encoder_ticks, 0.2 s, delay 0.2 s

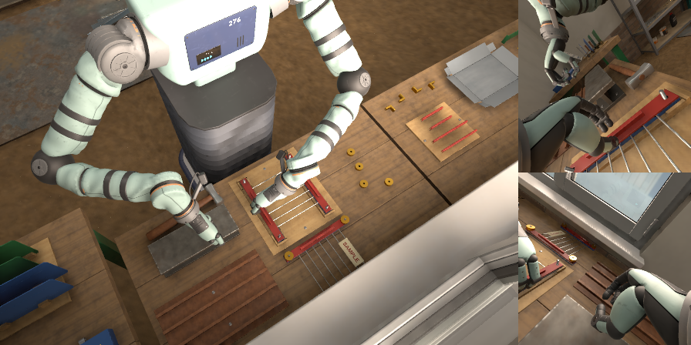R joints 19 60 -28 125 56 -72 78, 441 -229 108, 0 25 -97, 100 2 0, 4, tips 15 27 90, 15 52 92, 6 36 62. L joints 55 24 -64 86 86 -54 -11, 417 -79 38, -6 -12 -99, -9 99 -12, 15, tips 13 -25 104, 20 -53 105, 6 -53 105. Torso joints 232. Base. Camera 709 -263 1001, -37 22 -90, 52 85 0
2270,2732,1726,3473,2682,1224,2941,4,15,27,90,15,52,92,6,36,62,2669,2318,1317,3032,3029,1437,1928,15,13,-25,104,20,-53,105,6,-53,105,232,0,0,2048

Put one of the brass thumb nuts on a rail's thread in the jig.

2270,2734,1728,3474,2685,1223,2942,4,15,27,90,15,52,92,6,36,62,2671,2319,1315,3033,3030,1439,1929,15,13,-25,104,19,-53,105,5,-53,105,232,0,0,2048
